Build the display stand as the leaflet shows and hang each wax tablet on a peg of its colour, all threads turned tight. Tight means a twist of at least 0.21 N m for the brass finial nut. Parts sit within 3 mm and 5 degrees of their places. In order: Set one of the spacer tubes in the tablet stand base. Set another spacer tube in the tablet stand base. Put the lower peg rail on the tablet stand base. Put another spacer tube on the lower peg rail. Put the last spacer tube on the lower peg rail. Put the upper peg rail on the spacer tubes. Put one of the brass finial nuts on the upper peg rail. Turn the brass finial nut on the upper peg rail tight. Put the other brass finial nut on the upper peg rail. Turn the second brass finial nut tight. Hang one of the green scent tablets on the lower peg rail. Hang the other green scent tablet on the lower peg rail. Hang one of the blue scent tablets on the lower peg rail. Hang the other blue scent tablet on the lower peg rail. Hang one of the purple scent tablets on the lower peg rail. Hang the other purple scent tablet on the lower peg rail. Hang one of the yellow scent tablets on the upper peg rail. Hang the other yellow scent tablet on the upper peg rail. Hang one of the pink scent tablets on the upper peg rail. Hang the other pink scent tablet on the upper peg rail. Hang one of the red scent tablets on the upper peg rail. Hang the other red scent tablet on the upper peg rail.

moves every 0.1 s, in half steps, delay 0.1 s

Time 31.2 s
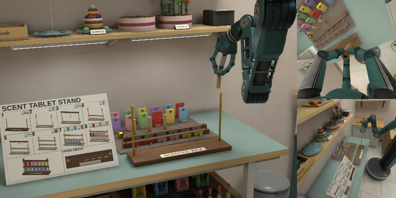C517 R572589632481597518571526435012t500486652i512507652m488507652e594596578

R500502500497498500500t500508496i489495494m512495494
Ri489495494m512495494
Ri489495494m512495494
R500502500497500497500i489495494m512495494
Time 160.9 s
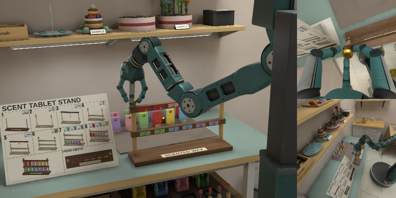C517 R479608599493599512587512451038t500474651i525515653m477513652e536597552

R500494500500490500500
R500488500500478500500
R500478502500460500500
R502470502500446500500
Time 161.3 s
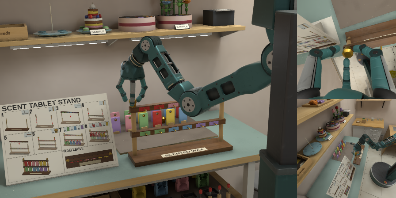C517 R479606599493599512590512458040t500472652i525514652m476514652e536596553

R504470502500446500500
R504476502500456500500t500501500i499499500
R512474505504478504500t500502499i497498499m503499499
R521470510509500509500t500501500i499500500m500500501
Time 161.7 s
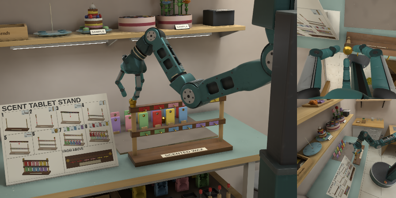C517 R480601599489599509599511495040t500472652i525514652m476514652e537590559

R542474522515512511500
R565480536521520516500
R582482547528524520500
R590482552532524523500
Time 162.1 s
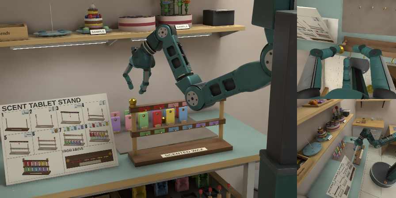C517 R488595605481596521597521491038t500473652i524514652m476514653e543595560

R577486543527520518500
R554492529517514511500
R527496514510506505500
hold
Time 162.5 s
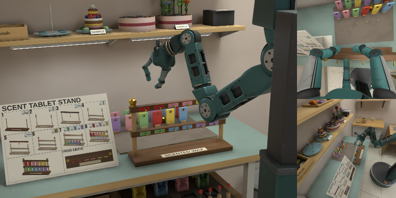C517 R503592614473587541592536483038t500473652i524514652m476514653e554606560

hold
hold
hold
R500500500 B504500506
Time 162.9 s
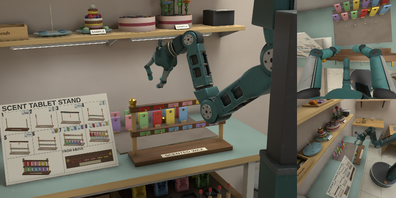C517 R505591615473586543591538483038t500473652i524514652m476514653e555606560

B511500518
R498502502 B520501534
B528501548
R495504505 B535502558
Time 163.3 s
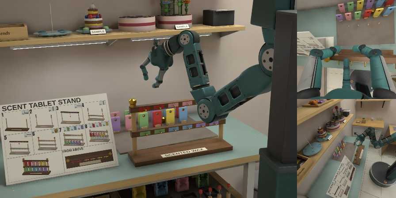C517 R501591614471586543591538486038t500473652i524514652m476514653e550606562

B540502565
R498500500 B542503570
R499500498 B543503572
B542503569
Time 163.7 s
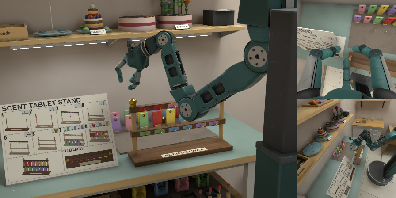C517 R472591610463586535592538505038t500473652i524514652m476514653e533606569

B539502563
B533502555
B527502545
R504498498 B519501532
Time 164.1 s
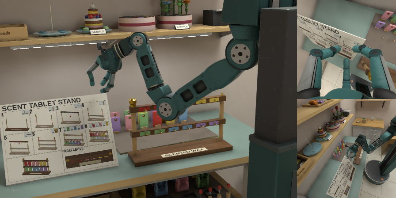C517 R446592601457586527590538523038t500473652i524514652m476514653e515606572

B510501515
R504498501
hold
hold
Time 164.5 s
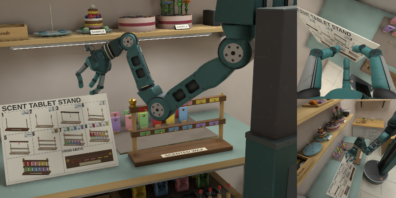C517 R439592597455586525588538529038t500473652i524514652m476514653e509606573

hold
hold
hold
hold
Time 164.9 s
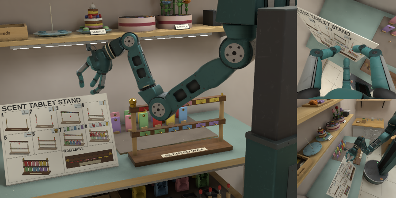C517 R439592597455586525588538529038t500473652i524514652m476514653e509606573

hold
R515498517499504494500 B500500500
R530500542499510487500
R549504571498516477500
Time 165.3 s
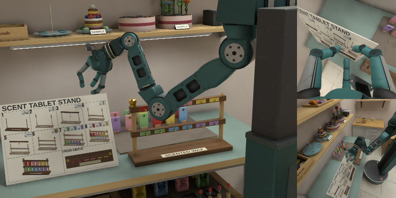C517 R440591597456586525588537528038t500473652i524514652m476514653e509606574

R563510593497522472500
R568518603500526471500
R569526606500528471500
R563536607501530474500
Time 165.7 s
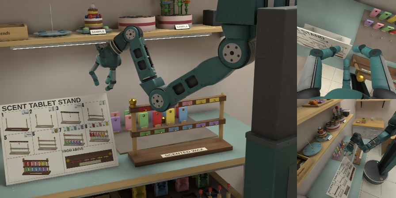C517 R453594617478593529597519513038t500473652i524514652m476514653e511601583

R559546607502532475500
R552556605503534478500
R551562604503534478500
R550566601506532480500
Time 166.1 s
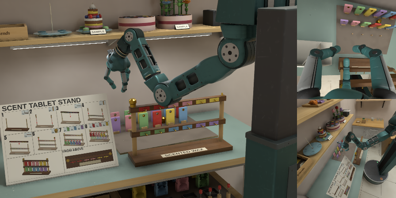C517 R467604641504595531599500489038t500473652i524514652m476514653e515598591

R551568599509530482500
R554570599508524484500
R559564599509518487500
R566558599507514493500
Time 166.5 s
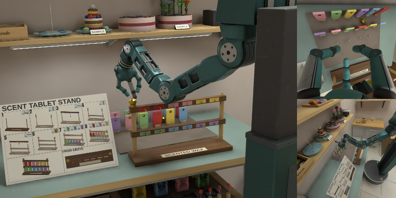C517 R480619663524592531593487467038t500473652i524514652m476514653e520597596

R572552601504510501500
R579546598501506510500
R584542594499502519500
R584544590503498528500
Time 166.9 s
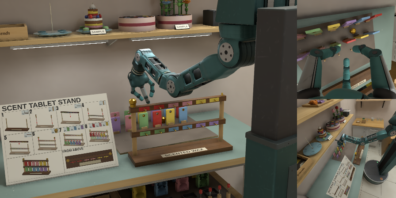C517 R496630684528591531590486459038t500473652i524514652m476514653e529594606

R580546578504498534500
R561546553506498531500
R537536532507498522500
R516520513505500511500
